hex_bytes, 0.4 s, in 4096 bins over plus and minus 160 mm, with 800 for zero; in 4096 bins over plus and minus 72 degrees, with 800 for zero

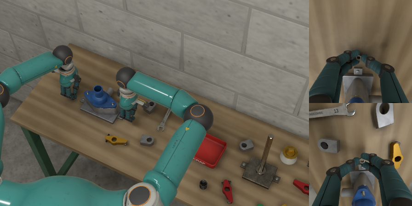R -149 1628 1029, -1 100 1, -47 0 -88, 1, tips 0 -9 145, 12 9 146, -12 9 146. L -384 1660 1156, 0 100 0, 48 1 88, 2, tips 0 9 145, 12 -10 146, -12 -9 147. Base. Camera 1677, -3 83 55, 100 4 0

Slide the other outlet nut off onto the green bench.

80D80196B80180280CFFF8008008008008008008007F37F1802804820800800800FFF8007E77F78008008008008147ED800800800
